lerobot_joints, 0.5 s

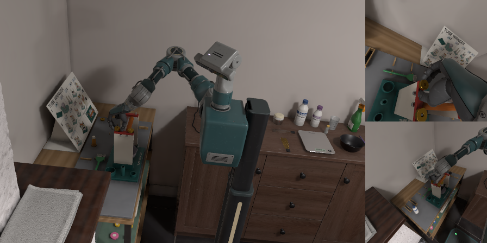R joints 112 56 -115 130 58 -80 95, 481 -173 260, -1 -1 -100, 95 -30 -1, 27, tips 15 25 124, 23 68 125, 6 68 125, -10 43 56, -22 42 51. Torso joints 714. Base. Camera 209 1233 1194, -1 -85 -52, -99 -5 10
{"j1.pos": 112.3, "j2.pos": 56.4, "j3.pos": -114.8, "j4.pos": 129.6, "j5.pos": 58.3, "j6.pos": -79.6, "j7.pos": 94.9, "grip.pos": 28, "thumb_x.pos": 15.1, "thumb_y.pos": 25.5, "thumb_z.pos": 124.1, "index_x.pos": 23.3, "index_y.pos": 67.6, "index_z.pos": 125.2, "middle_x.pos": 5.8, "middle_y.pos": 67.7, "middle_z.pos": 125.4, "ring_x.pos": -9.7, "ring_y.pos": 42.8, "ring_z.pos": 55.9, "little_x.pos": -22.0, "little_y.pos": 41.9, "little_z.pos": 51.0, "t1.pos": 713.7, "forward.pos": 0.0, "left.pos": 0.0, "turn_left.pos": 0.0}

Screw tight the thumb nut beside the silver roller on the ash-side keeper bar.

{"j1.pos": 113.0, "j2.pos": 69.2, "j3.pos": -116.0, "j4.pos": 122.4, "j5.pos": 81.2, "j6.pos": -47.7, "j7.pos": 22.0, "grip.pos": 30, "thumb_x.pos": 15.2, "thumb_y.pos": 25.0, "thumb_z.pos": 124.1, "index_x.pos": 23.3, "index_y.pos": 68.5, "index_z.pos": 125.2, "middle_x.pos": 5.8, "middle_y.pos": 68.5, "middle_z.pos": 125.4, "ring_x.pos": -9.6, "ring_y.pos": 40.1, "ring_z.pos": 64.3, "little_x.pos": -21.0, "little_y.pos": 38.8, "little_z.pos": 58.3, "t1.pos": 714.8, "forward.pos": -0.1, "left.pos": 0.0, "turn_left.pos": 0.0}
